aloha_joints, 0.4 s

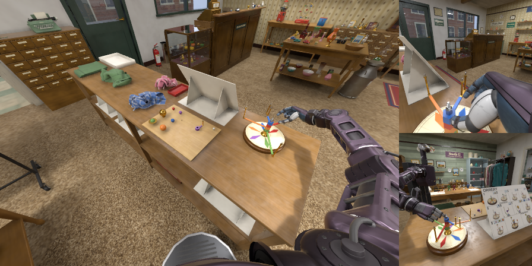R joints 47 67 -43 48 129 -47 -19, 558 -498 155, 33 59 -73, 93 -34 15, 23, tips 13 15 104, 13 64 105, 5 37 62, -8 34 56, -18 32 50. Torso joints 689. Base. Head -10 47. Camera 130 -18 590, 67 -12 -73, -17 -98 0
[0.812, 1.173, -0.744, 0.832, 2.243, -0.826, -0.327, 0.29, 0.013, 0.015, 0.104, 0.013, 0.064, 0.105, 0.005, 0.037, 0.062, -0.008, 0.034, 0.056, -0.018, 0.032, 0.050, 0.689, 0.000, 0.000, 0.000, -0.174, 0.820]

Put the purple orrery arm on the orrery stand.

[0.907, 1.299, -0.998, 1.345, 1.773, -0.469, 0.434, 0.27, 0.013, 0.015, 0.104, 0.013, 0.063, 0.105, 0.005, 0.037, 0.062, -0.008, 0.033, 0.056, -0.018, 0.033, 0.050, 0.689, 0.000, 0.000, 0.000, -0.174, 0.820]
